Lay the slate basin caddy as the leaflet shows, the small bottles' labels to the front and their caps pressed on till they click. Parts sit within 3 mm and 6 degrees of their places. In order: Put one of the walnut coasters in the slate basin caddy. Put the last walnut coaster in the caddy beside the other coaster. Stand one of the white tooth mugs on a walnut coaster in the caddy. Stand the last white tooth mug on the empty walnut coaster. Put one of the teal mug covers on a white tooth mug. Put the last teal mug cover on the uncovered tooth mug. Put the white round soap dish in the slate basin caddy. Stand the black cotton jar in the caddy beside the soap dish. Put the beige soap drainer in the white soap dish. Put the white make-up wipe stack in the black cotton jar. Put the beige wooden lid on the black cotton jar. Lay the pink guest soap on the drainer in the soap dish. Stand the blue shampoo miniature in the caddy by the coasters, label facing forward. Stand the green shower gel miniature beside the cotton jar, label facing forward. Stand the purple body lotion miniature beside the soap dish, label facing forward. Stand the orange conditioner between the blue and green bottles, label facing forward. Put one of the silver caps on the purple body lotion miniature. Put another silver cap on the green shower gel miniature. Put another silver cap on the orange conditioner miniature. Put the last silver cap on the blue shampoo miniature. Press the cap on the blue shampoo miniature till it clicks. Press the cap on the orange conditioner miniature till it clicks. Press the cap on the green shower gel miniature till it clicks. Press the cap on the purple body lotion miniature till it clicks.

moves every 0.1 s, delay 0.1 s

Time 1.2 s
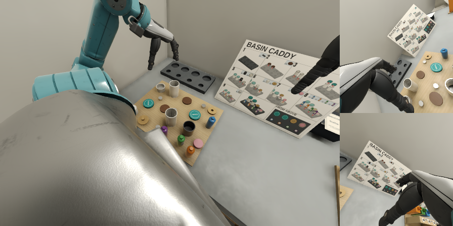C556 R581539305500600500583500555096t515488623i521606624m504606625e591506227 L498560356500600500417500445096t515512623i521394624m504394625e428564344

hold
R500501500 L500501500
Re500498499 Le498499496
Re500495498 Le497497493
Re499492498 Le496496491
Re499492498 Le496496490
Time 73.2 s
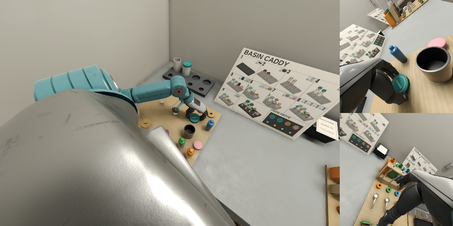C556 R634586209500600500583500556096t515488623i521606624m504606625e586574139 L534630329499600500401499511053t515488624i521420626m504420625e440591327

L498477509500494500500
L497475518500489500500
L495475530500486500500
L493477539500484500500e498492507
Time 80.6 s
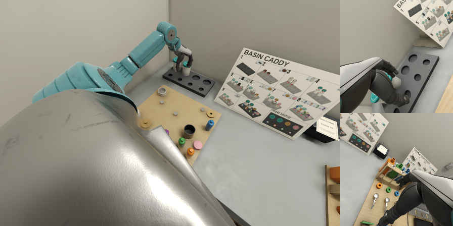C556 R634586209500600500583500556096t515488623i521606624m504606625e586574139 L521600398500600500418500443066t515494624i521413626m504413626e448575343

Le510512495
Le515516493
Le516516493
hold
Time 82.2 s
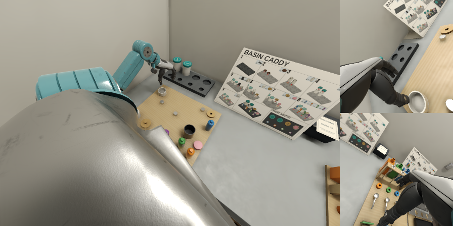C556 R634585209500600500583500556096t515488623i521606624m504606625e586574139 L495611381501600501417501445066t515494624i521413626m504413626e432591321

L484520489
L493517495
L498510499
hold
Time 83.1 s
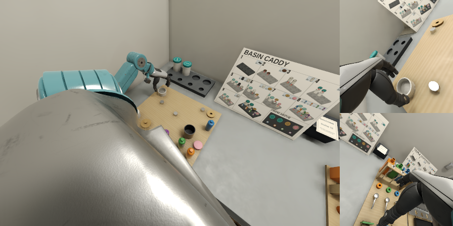C556 R634586209500600500583500556096t515488623i521606624m504606625e586574139 L489620377500600500417500445066t515494624i521413626m504413626e428595311

L500514500i500504500m500505500
L500509500t500495500i500504500m500505500
Lt500496500i500504500m500505500
Lt500496500i500505500m500506500
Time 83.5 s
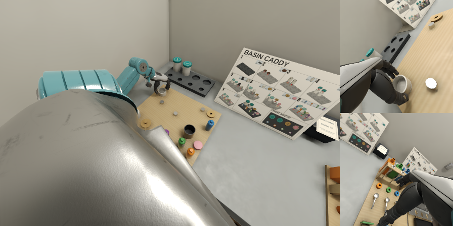C556 R634586209500600500583500556096t515488623i521606624m504606625e586574139 L489626377499600500417500445057t515489624i521416626m504417626e429596309

Lt500496500i500505500m500506500
Lt500501500i500505500m500501500
Li500502500
Lt500493499i500504499m500503499
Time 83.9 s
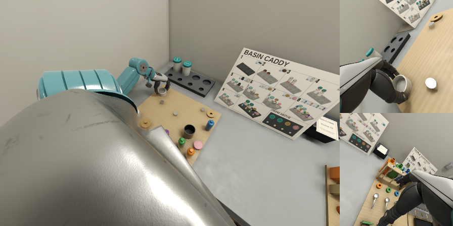C556 R634586209500600500583500556096t515488623i521606624m504606625e586574139 L489626377500600500417500445050t515487625i521422626m504423626e429596309

Lt501483498i500508499m500506498
L500498500t501478497i499511498m500508498
L500491500i499511498
L502482500t501479496i499513497m501509498
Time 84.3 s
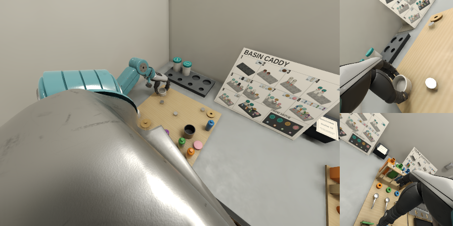C556 R634586209500600500583500556096t515488623i521606624m504606625e586574139 L489626377499600500417500445047t515485624i521423625m504423625e429596309

L511473503i500513498
L523468507
L534468511
L540471512
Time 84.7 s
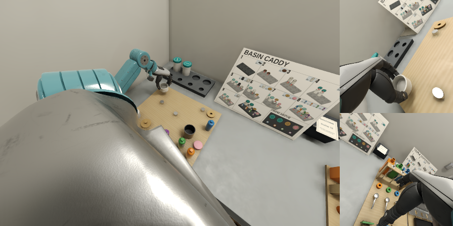C556 R634586209500600500583500556096t515488623i521606624m504606625e586574139 L492617378500600500417500445047t515485624i521423625m504424625e430594316

L544474513
L546477514e534487533
L548482515e539488529
L550487515500500499500e541489524
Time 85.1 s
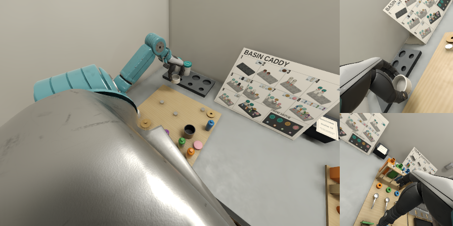C556 R634586209500600500583500556096t515488623i521606624m504606625e586574139 L512604384499600500417499445047t515485624i522423625m504424625e442588331

L550493515e543491519
L550500515e546493513
L551507515
L550513514
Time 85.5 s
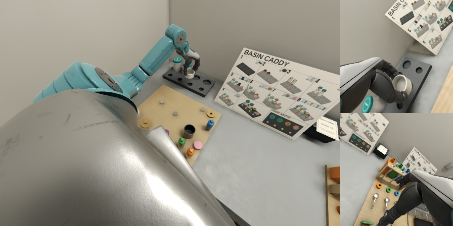C556 R634586209500600500583500556096t515488623i521606624m504606625e586574139 L533601390499600499417499444047t515485624i522423625m504424625e461583340

L549519513
L547522513
L543526512
L536528510
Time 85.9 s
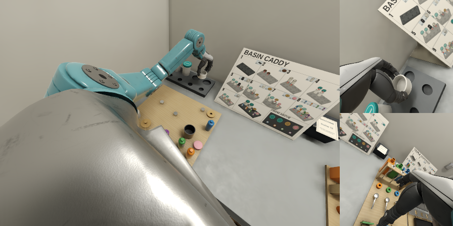C556 R634586209500600500583500556096t515488623i521606624m504606625e586574139 L553608396499600499417499444046t515485624i522423625m504424625e480580341

L523526506
L511521502
L503514499
hold
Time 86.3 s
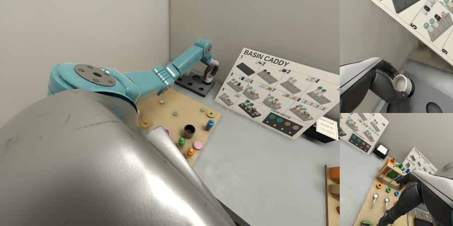C556 R634586209500600500583500556096t515488623i521606624m504606625e586574139 L563618400499600500417499444046t515485624i522423625m504424625e490577339

hold
hold
L501501500
L501503501
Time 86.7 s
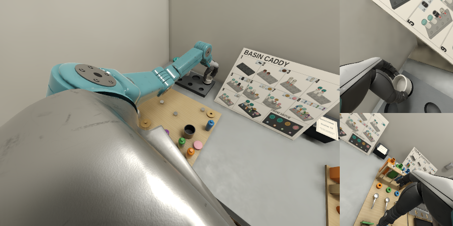C556 R634586209500600500583500556096t515488623i521606624m504606625e586574139 L563619399500600500417500445046t515485624i522423625m504424625e490578339

L501504501
L500505501t502479496
L500505500
L500505500
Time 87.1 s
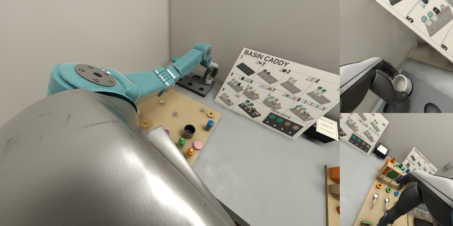C556 R634586209500600500583500556096t515488623i521606624m504606625e586574139 L564621400500600500417500445046t515485624i522423625m504424625e491578339

L500505500
L500505500
L500505500
L500505500
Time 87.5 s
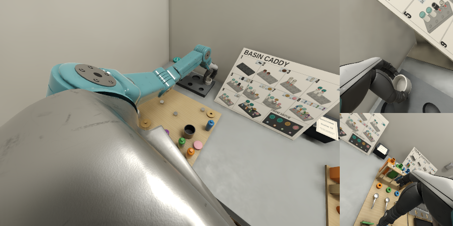C556 R634586209500600500583500556096t515488623i521606624m504606625e586574139 L564624400500600500417500445046t516485624i522423625m504424625e491578338

L500505500
L500505500
L500504500
hold
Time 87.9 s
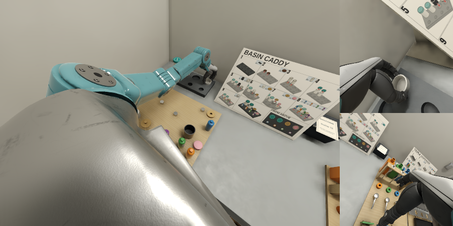C556 R634586209500600500583500556096t515488623i521606624m504606625e586574139 L564626400500600500417500445046t516485624i522423625m504424625e492579338

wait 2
Lt501490499i499507499m500504499
L500499500t500499500i500501500m500501500
Lt500501500i500499500m500499500
Lt500501500i500498500m500498500
